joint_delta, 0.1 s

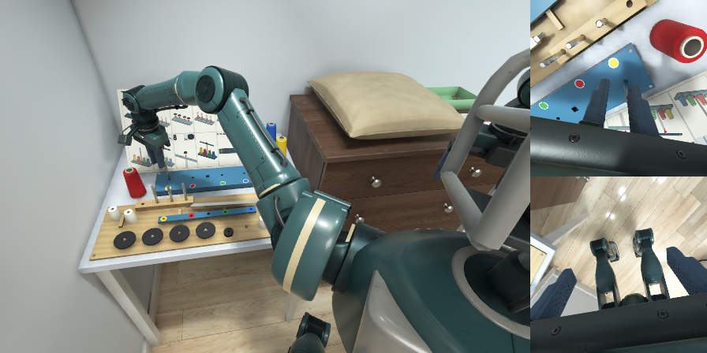R joints 123 19 -87 100 -57 97 -97, 352 -21 1063, 0 0 -100, 0 -100 0, 110. L joints 141 49 107 59 28 68 86, 186 762 897, 0 0 -100, 9 100 0, 23. Torso joints 283. Base. Camera -216 168 1417, 66 35 -66, 50 -87 4

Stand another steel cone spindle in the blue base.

R500500500501499499500500 L570465434628500441429501 B500500500
